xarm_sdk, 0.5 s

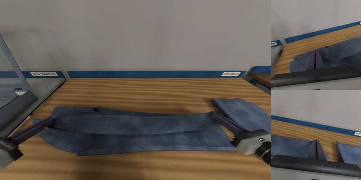R 421 -407 110, 95 17 -26, 17 -98 0, 5. L 378 398 125, 91 -29 -31, -31 -95 0, 2. Base. Head 0 40. Camera 155 0 501, 76 0 -64, 0 -100 0
right.set_servo_cartesian([421.0, -407.2, 110.2, -179.2, -75.2, 9.3])
right.set_gripper_position(32)
left.set_servo_cartesian([378.4, 398.4, 124.9, 179.7, -72.1, -17.4])
left.set_gripper_position(16)
base.move(0.0, 0.0, 0.0)
head.move(0.1, 40.1)

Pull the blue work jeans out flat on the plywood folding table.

right.set_servo_cartesian([419.3, -409.0, 108.3, -179.7, -75.1, 9.7])
right.set_gripper_position(0)
left.set_servo_cartesian([377.7, 399.2, 123.7, 180.0, -72.1, -17.8])
left.set_gripper_position(0)
base.move(0.1, 0.0, 0.0)
